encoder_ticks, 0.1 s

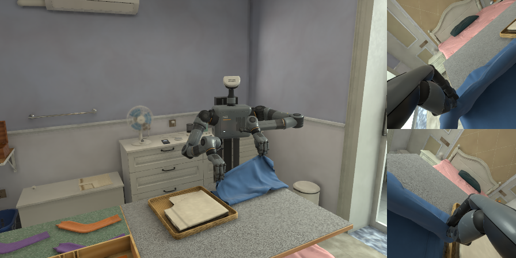R joints 26 32 -13 104 31 -72 14, 659 -230 943, 15 4 -99, 96 25 16, 0, tips 14 40 123, 24 50 125, 6 51 125, -13 48 121. L joints 70 56 -73 135 38 -100 105, 505 63 1009, 13 3 -99, -96 -25 -13, 0, tips 14 -41 123, 24 -48 124, 6 -51 126, -13 -48 121. Torso joints 637. Base. Camera 2003 -549 1541, -97 12 -22, 13 99 -3
2339,2415,1896,3231,2395,1223,2204,0,14,40,123,24,50,125,6,51,125,-13,48,121,2844,2684,1223,3589,2484,909,3241,0,14,-41,123,24,-48,124,6,-51,126,-13,-48,121,637,0,0,2048

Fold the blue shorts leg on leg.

2306,2417,1903,3249,2397,1252,2189,0,22,72,107,22,29,114,6,39,118,-12,47,121,2828,2660,1183,3610,2431,879,3283,0,22,-73,106,22,-29,114,6,-37,118,-13,-48,121,638,0,0,2048
